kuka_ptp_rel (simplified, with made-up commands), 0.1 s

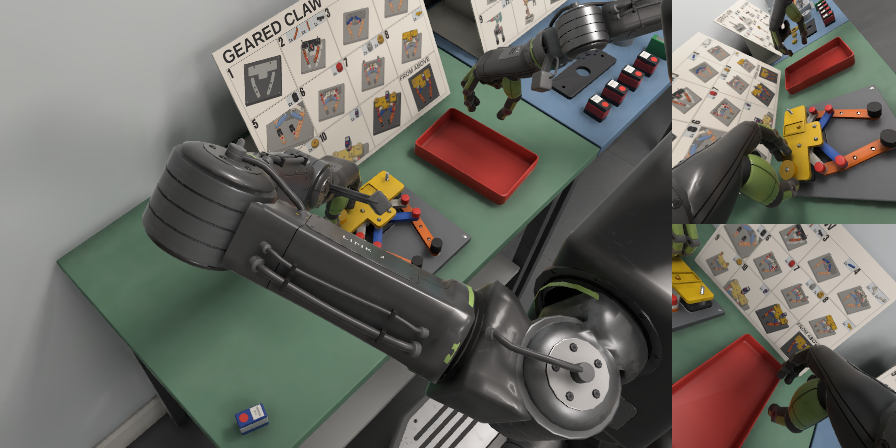R joints 90 77 -113 125 47 -44 51, 420 -283 76, -1 0 -100, 96 26 0, 36, tips 15 21 124, 23 72 126, 7 72 125, -10 40 66, -21 39 60. L joints 111 24 -144 106 96 -7 8, 446 57 65, -1 0 -100, -42 91 1, 32, tips 15 -23 124, 24 -70 125, 6 -70 125, -10 -40 66, -21 -39 60. Torso joints 381. Base. Camera 16 492 915, 40 -40 -82, -70 -71 0

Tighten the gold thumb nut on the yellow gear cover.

R: GRIP(36.1)
L: PTP_REL {A1 -0.02, A2 0.03, A3 0.04, A4 -0.01, A5 0.03, A6 -0.03, A7 -0.06}
L: GRIP(30.0)
L: SET_thumb({thumb_x -0.1, thumb_y -2.5, thumb_z 0.0})
L: SET_index({index_x 0.0, index_y 2.0, index_z 0.0})
L: SET_middle({middle_x 0.0, middle_y 2.0, middle_z 0.0})
